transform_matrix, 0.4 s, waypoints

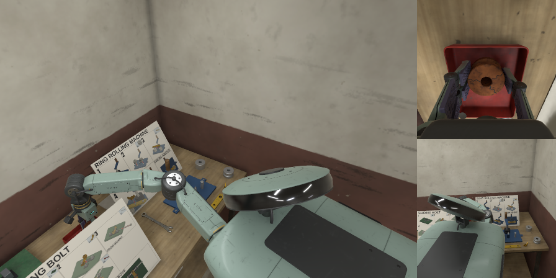R 810 238 879, 0 0 -100, -98 -20 0, 55. Base. Camera -46 448 1843, 55 -61 -57, -74 -67 0
matrix: 0.202 -0.979 0.002 0.810 -0.979 -0.202 -0.003 0.238 0.004 -0.001 -1.000 0.879; gripper: 0.055
base: 0.000 0.000 0.000

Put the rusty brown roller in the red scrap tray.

matrix: 0.205 -0.979 0.002 0.810 -0.979 -0.205 0.001 0.239 -0.001 -0.002 -1.000 0.879; gripper: 0.045
